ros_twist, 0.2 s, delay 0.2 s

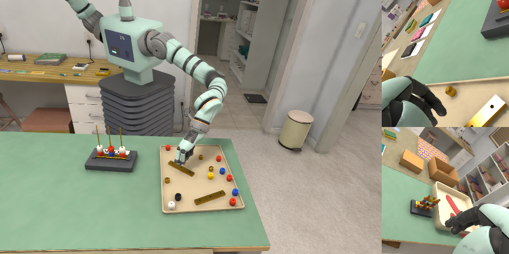R 406 4 474, 0 0 -100, 100 0 0, 81, tips 13 -10 103, 18 89 104, 3 90 105. L 401 635 43, 0 0 -100, -100 -3 0, 13, tips 14 -22 91, 14 -57 92, 5 -36 62. Base. Camera 882 936 536, -73 -44 -53, -56 82 9

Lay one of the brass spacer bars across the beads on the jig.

right_twist: {linear: {x: 0.000, y: 0.000, z: 0.000}, angular: {x: 0.00, y: 0.00, z: 0.00}}
right_gripper: {position: 0.081}
right_thumb: {thumb_x: 0.000, thumb_y: 0.000, thumb_z: 0.000}
right_index: {index_x: 0.000, index_y: 0.000, index_z: 0.000}
right_middle: {middle_x: 0.000, middle_y: 0.000, middle_z: 0.000}
left_twist: {linear: {x: 0.002, y: -0.010, z: -0.033}, angular: {x: 0.00, y: 0.00, z: 0.00}}
left_gripper: {position: 0.012}
left_thumb: {thumb_x: 0.000, thumb_y: 0.000, thumb_z: 0.000}
left_index: {index_x: 0.000, index_y: 0.000, index_z: 0.000}
left_middle: {middle_x: 0.000, middle_y: 0.000, middle_z: 0.000}
cmd_vel: {linear: {x: 0.000, y: 0.000}, angular: {z: 0.00}}
